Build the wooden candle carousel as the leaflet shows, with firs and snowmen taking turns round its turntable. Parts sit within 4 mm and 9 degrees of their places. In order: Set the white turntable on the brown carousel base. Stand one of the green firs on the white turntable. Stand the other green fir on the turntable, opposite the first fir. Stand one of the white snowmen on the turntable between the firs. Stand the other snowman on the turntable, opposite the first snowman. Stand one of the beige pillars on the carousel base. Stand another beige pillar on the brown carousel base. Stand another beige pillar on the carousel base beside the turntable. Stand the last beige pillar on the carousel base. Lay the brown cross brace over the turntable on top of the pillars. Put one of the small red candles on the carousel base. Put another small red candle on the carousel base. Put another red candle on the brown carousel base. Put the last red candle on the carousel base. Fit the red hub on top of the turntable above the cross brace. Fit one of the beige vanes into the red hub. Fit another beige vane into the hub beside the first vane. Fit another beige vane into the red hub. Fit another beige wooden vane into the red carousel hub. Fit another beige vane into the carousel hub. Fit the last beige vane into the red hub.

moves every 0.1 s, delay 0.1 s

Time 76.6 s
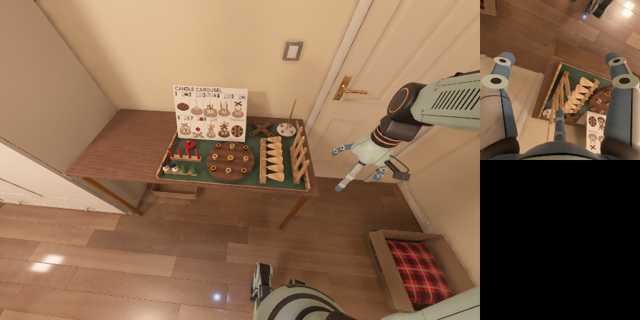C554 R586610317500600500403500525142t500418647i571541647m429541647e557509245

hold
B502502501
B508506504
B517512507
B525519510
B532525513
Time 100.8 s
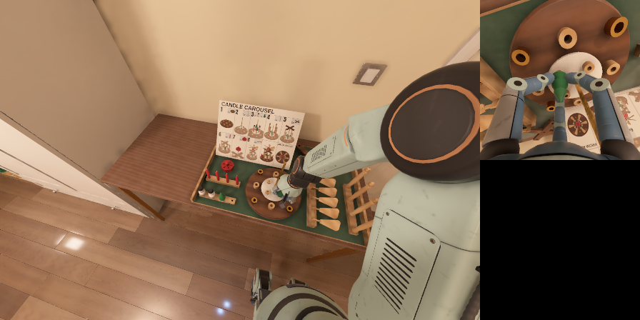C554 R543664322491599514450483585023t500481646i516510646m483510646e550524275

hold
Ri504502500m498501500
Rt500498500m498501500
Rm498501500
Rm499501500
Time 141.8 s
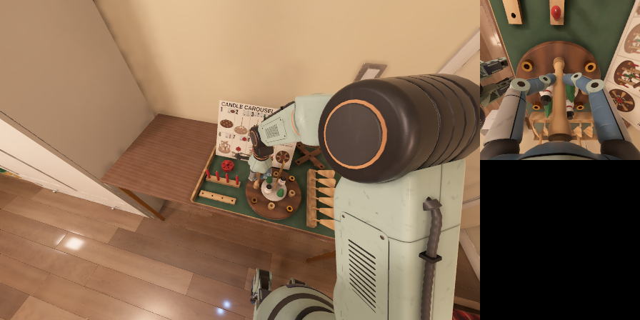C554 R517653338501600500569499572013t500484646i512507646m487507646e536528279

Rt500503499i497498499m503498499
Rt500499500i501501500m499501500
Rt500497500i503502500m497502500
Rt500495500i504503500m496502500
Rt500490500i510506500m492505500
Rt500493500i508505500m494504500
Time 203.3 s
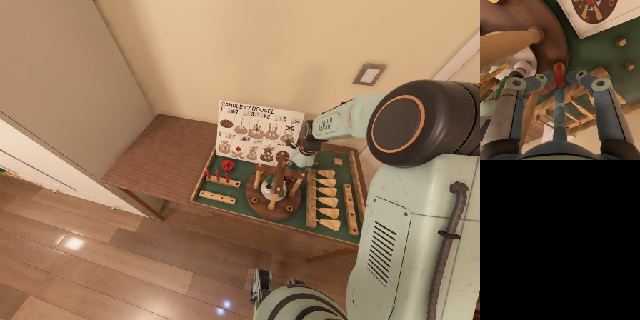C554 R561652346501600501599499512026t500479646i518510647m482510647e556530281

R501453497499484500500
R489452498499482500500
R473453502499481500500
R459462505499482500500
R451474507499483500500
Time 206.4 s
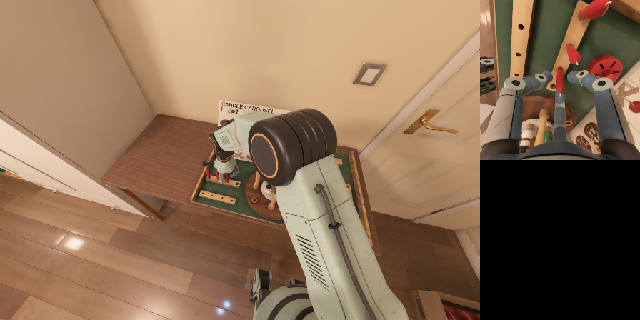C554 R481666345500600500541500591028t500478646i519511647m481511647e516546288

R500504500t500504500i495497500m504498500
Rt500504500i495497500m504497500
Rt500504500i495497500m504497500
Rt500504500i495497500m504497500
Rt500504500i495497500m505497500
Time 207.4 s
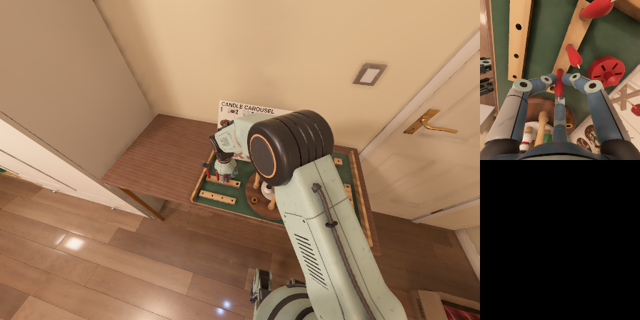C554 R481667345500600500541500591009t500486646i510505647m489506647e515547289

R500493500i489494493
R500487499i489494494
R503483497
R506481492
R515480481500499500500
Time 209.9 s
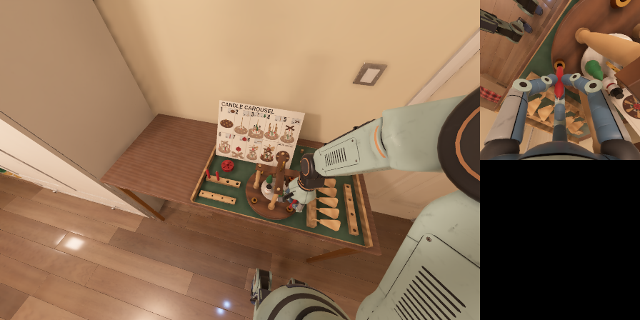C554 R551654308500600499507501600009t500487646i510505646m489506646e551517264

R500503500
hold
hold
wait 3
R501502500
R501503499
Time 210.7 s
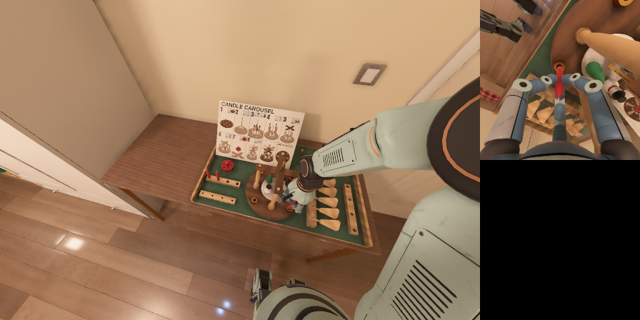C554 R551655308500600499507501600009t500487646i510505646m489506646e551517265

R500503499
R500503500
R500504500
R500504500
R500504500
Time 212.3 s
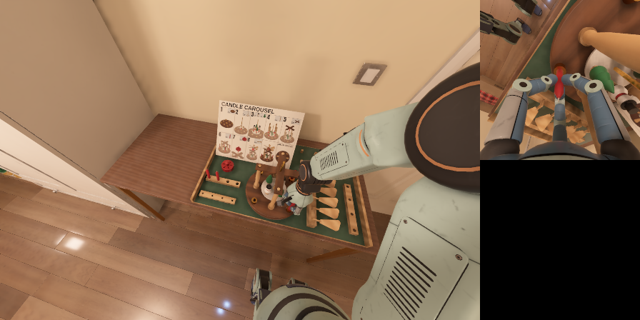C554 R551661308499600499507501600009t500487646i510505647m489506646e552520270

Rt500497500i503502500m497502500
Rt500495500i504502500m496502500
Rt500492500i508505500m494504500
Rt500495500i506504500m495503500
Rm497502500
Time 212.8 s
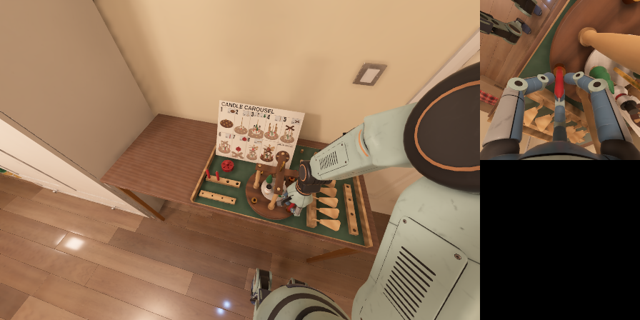C554 R551661308499600499507501600022t500480646i516509647m484509646e552521270

Ri501501500
hold
hold
R500494500
R500486500
R501477499
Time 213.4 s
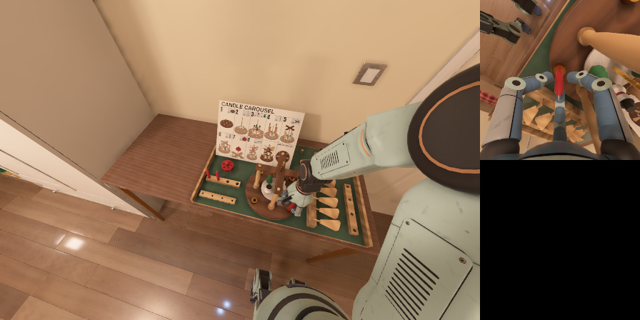C554 R551658308499600499507501600026t500479646i518511647m482510646e552519267

R501469499500502500500t500499500i501500500m499501500
R504461500500507500500
R505456501499512500500
R493453504499513500500
R478452509500511500500
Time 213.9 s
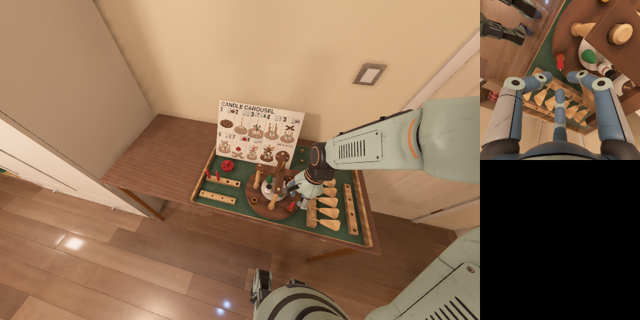C554 R551636309499600499522501598028t500478646i519511647m481511646e551510250

R464460514500508499500
R454472518500506500500
R447487521500506500500
R445499522500506500500
R445508522500505501500
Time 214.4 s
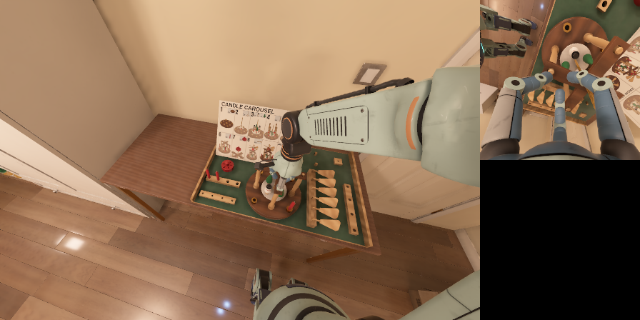C554 R526624318501600500535500594028t500478646i519511647m481511646e545510251

R445514521500505501500
R446517521500506501500
R447520522501506501500
R450523525
R451525528
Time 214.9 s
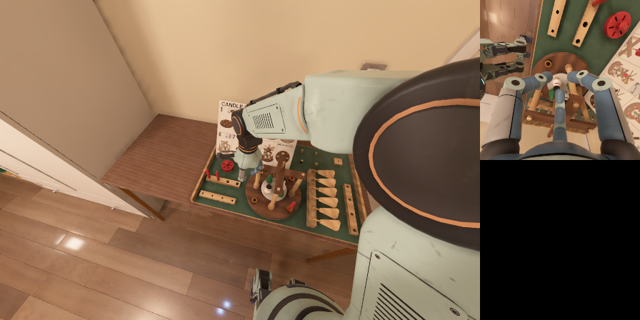C554 R498632330501600500543500590028t500478646i519511647m481511646e531520268

R452527529
R454528528501499501500
R456528527501498501500
R460527525
R470525519501499501500
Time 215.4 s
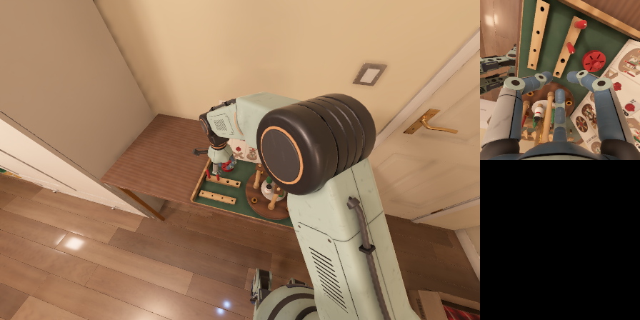C554 R474646345501600499542500591028t500478646i519511647m481511646e515540283

R481521512
R491518506501499501500
R497516502
R500509500
R500503500
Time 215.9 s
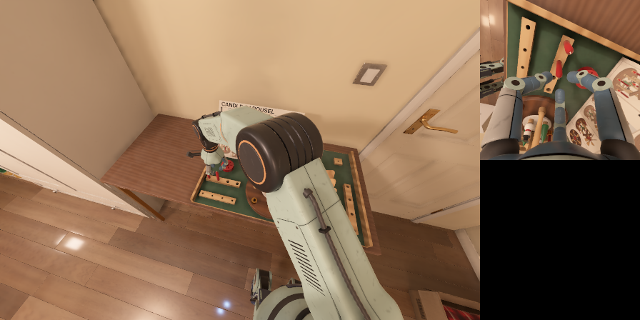C554 R469655349500600500541500591028t500478646i519511647m481511646e511547287

hold
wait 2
R501505499
R501512499
R501520500499500500500
R500525500
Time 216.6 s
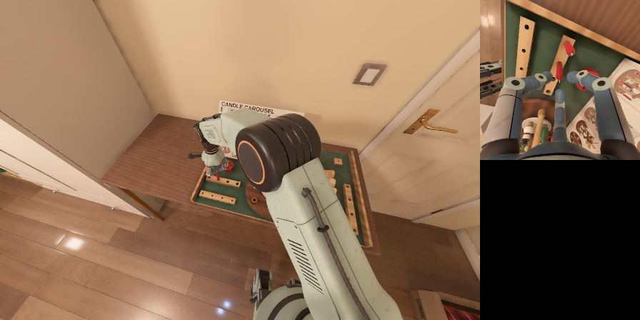C554 R469657348500600500541500591028t500478646i519511647m481511646e510548288

R500523500
R500515500t500504500i495497500m504498500
R500508500
R500503500t500504500m504497500
Rt500504501i495497500m504497500
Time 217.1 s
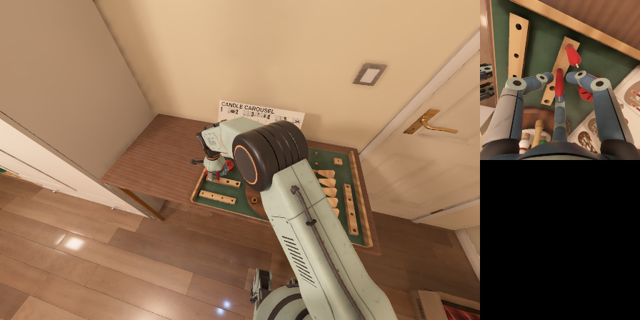C554 R469667348500600499541500591022t500481646i516509647m483510647e509554290

Rt500504501i495497500m504497500
Rt500504500i495497500m504498500
Rt500506500i495497500m505498500
Rt500506500i499499500m503499500
Rt500503498i495497497m504498497
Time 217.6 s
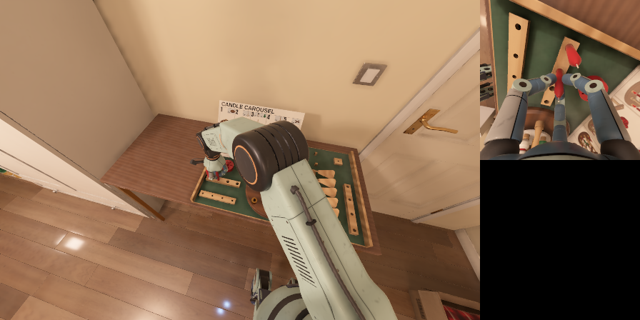C554 R469667348500600500541500591011t500486647i511506648m488507647e509554290

Rt500505496i490494494m508494495
Rt500508494i486492491m512492492
R500499500i488493493m511493494
R500494500i489494493m511494494
R500487500t500508496
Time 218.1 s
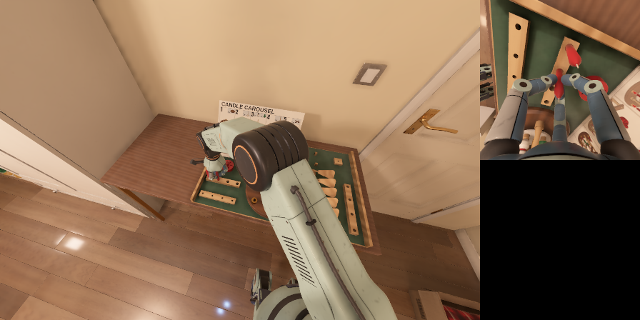C554 R469667348500600500541500591009t500487646i510505647m489506646e509553290

R503479500
R509475502500501500500
R524474505500503500500
R539475509500504500500
R550479511
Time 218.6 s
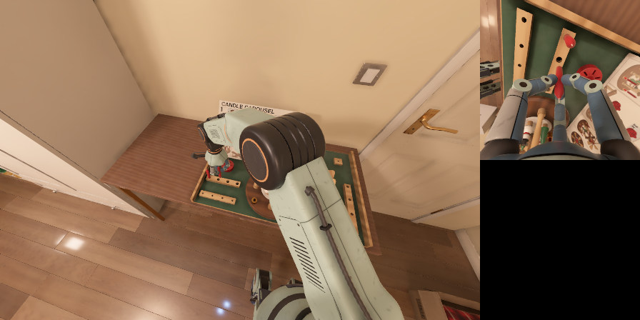C554 R476655350500600500543500590009t500487646i510505646m489506646e517544287

R555484512500501500500
R555487512
R557488512500501499500
R556493509500503499500
R554498506500503499500
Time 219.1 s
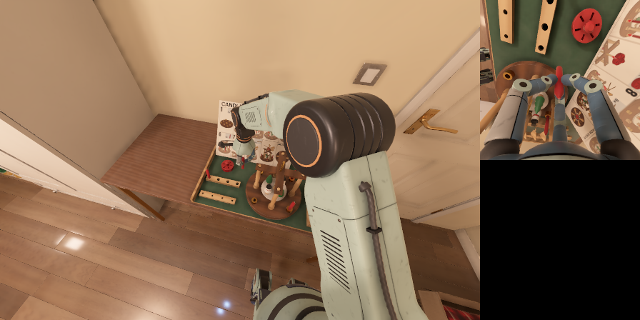C554 R503647356499600500545500589009t500487646i510505646m489506646e529538287

R543508501500498499500
R528518497500493500500
R512519497500494500500
R503515499
R500508500500499499500
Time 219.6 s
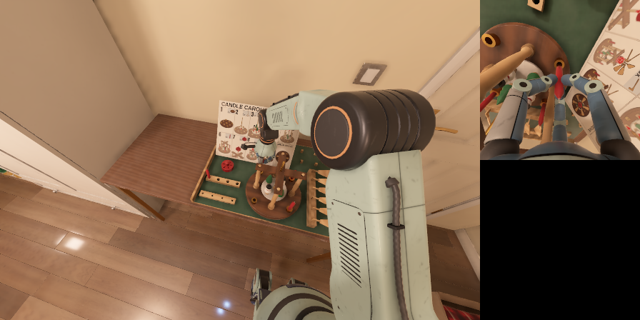C554 R523653356499600500541500591009t500487646i510505646m489506646e538538289

R500503500
hold
hold
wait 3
R500502500
R499504501
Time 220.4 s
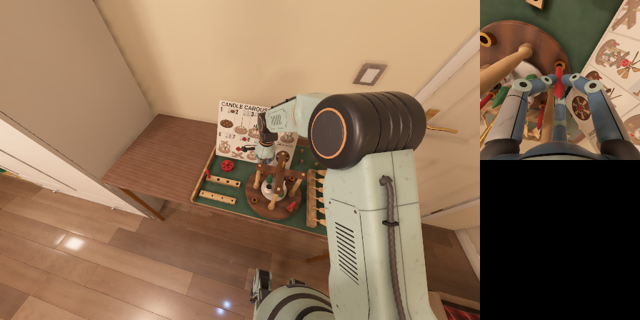C554 R523654356500600500541500591009t500487646i510505646m489506646e538538289

R499505501
R500505500
R500504500
R500504500
R500504500
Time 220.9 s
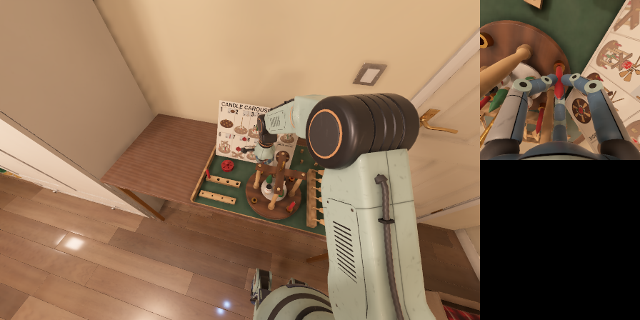C554 R523657356500600500541500591009t500487646i510505646m489506646e538540290

R500504500
hold
hold
hold
R500503500
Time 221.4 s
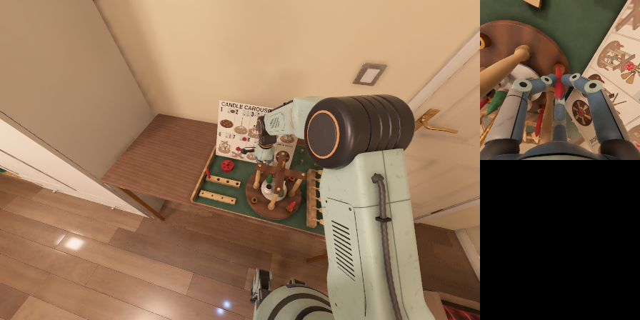C554 R523658356500600500541500591009t500487646i510505646m489506646e538541291

R500506500500500499500
R499507500500500498500
R499507500t500506498i491496496m508495496
Rt500502500i497499499m503498499
R500501500t500499500i501501500m499501500
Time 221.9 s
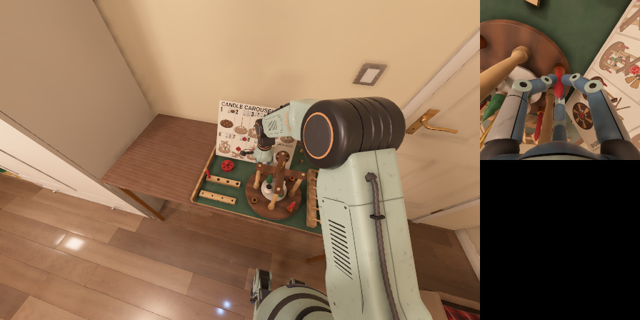C554 R522661356502600500541499591009t500486646i510505647m489506646e537542292

Rt500497500i503501500m497502500
Rt500495499i504502499m496503499
Rt500492500i508505500m494504500
Rt500495500i506504500m495503500
Rt500498500
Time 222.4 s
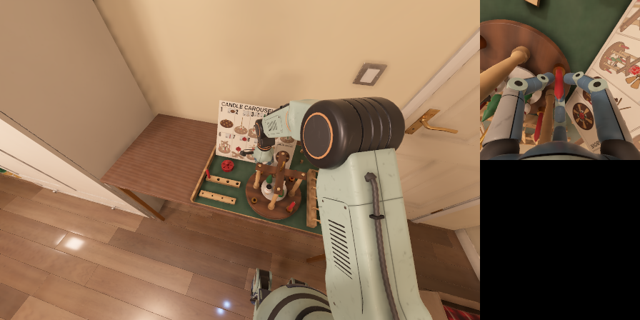C554 R522661356502600500541499591024t500479647i517510647m483510646e537542292

Rm499500500
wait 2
R500494500
R500486500
R500477500
R497472501500501500500t500499500i501501500m499501500
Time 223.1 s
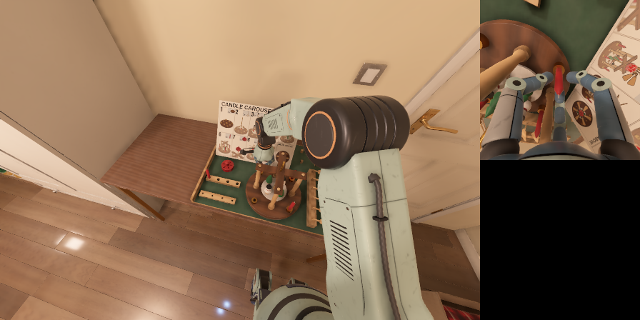C554 R522657356502600500541499591026t500479646i518510647m482510646e537539289

R484472505500505500500
R470476508500508500500
R457485505500504500500
R450493499500498500500
R454498495500497501500
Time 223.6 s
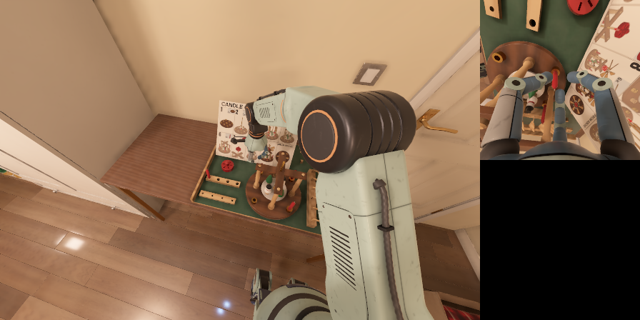C554 R510645359502600501547499588028t500478646i519511647m481511646e532538287

R460501494499498501500
R461503494
R457504494500499501500
R450505493500498501500
R444506493
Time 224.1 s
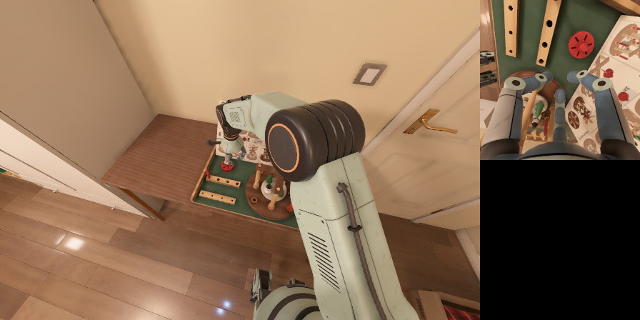C554 R486646356501600500544500590028t500478646i519511647m481511646e520542287

R445507493500499501500
R450508493500499501500
R463510495501499501500
R477512497501499501500
R489513498
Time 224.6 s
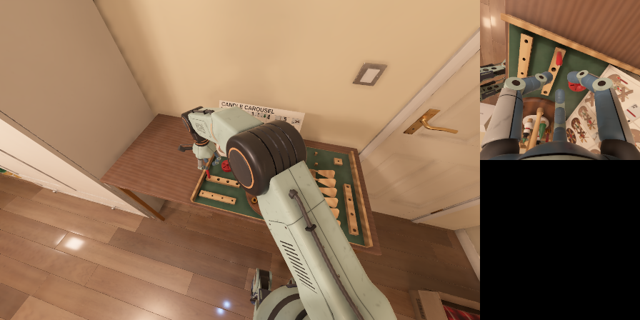C554 R459650352501600500541500591028t500478646i519511647m481511646e506552288

R497512500
R500508500
hold
hold
hold
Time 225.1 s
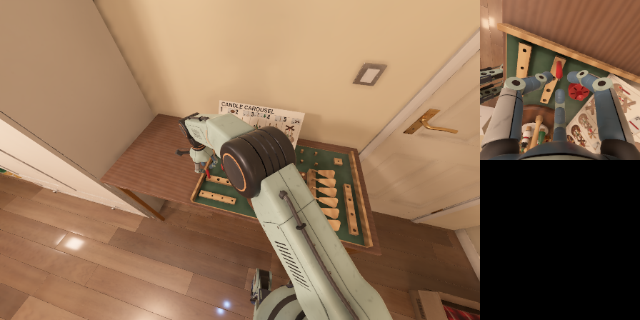C554 R456655352500600500541500591028t500478646i519511647m481511646e504556288

hold
R501505500
R501511499
R501520499
R501526499
R500523499
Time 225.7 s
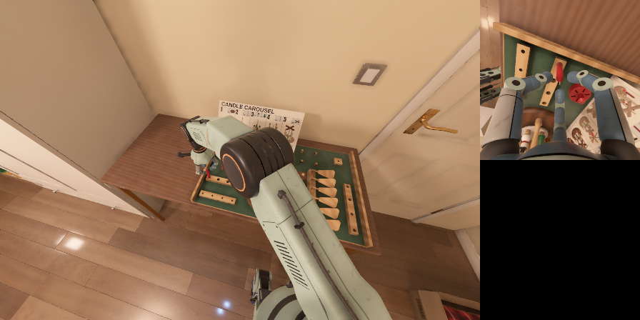C554 R457660351500600500541500591028t500478646i519511647m481511646e503558289

R500514500t500504500i496497500m504498500
R500508500
Rt500504500i496497500m504498500
Rt500504500i495497500m504498500
Rt500504500i495498500m504498500
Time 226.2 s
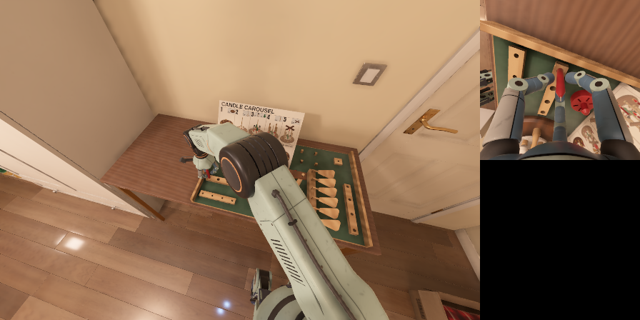C554 R457667351500600500541500591020t500482646i515509647m484509646e502561291

Rt500504500i495498500m504497500
Rt500504500i495497500m504497500
Rt500504500i495497500m504497500
Rt500501499i497498498m503499498
R500501500t500504497i493496495m507496496
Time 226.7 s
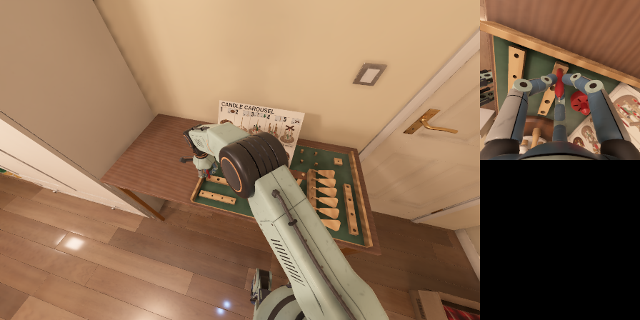C554 R457667351500600500541500591011t500486647i511506648m488507647e502561291

Rt500508495i489494492m510494493
Rm510494494
hold
R500496500
R500489500
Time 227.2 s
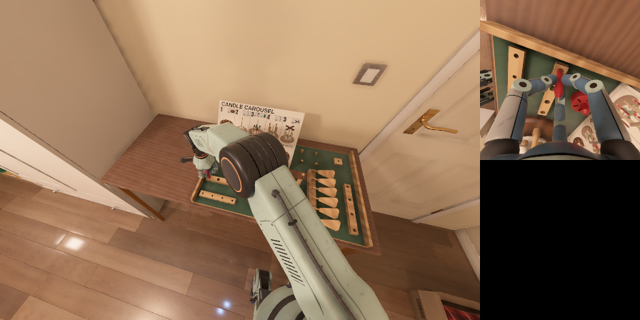C554 R457667351500600500541500591009t500487646i510505646m489506646e503561291

R503480498
R510473494
R522471487499500500500
R536472478
R547476472
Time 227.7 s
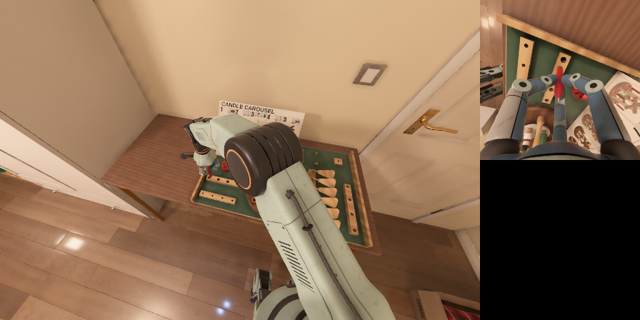C554 R462656348500600500541500591009t500487646i510506646m489506646e507551287

R553482469
R554487468499501499500
R554489468498501499500
R554491468
R555495468
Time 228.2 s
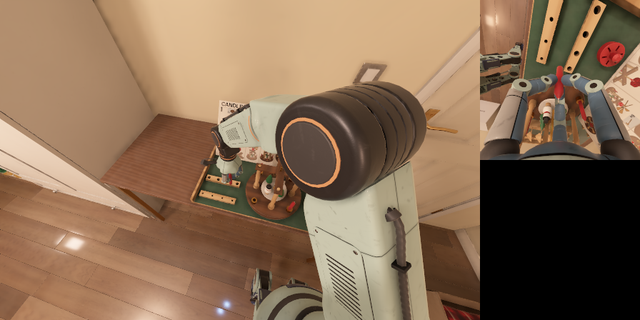C554 R489647332499600500542500591009t500487646i510506646m489506646e524528275

R550505472
R538517479499499499500
R524522487
R510520495i491494495
R502514499
